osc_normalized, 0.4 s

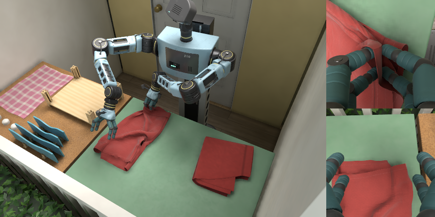R 621 -237 179, 67 -3 -74, -8 -100 -3, 99, tips 19 -58 131, 19 57 131, -19 57 131, -19 -57 131. L 257 -168 44, 34 -22 -91, -94 1 -35, 0, tips 19 7 128, 19 -7 129, -19 -6 129, -19 7 129. Base. Camera 1221 473 1282, -59 -33 -74, -43 90 -6

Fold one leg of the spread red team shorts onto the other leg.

[0.000, 0.297, 0.314, -0.017, -0.003, 0.018, -0.77, 0.000, 0.000, 0.000, 0.000, 0.000, 0.000, 0.000, 0.000, 0.000, 0.000, 0.000, 0.000, 0.000, 0.000, 0.000, 0.000, 0.000, 0.000, 1.00, 0.000, 0.000, 0.000, 0.000, 0.000, 0.000, 0.000, 0.000, 0.000, 0.000, 0.000, 0.000, 0.000, 0.000, 0.000]
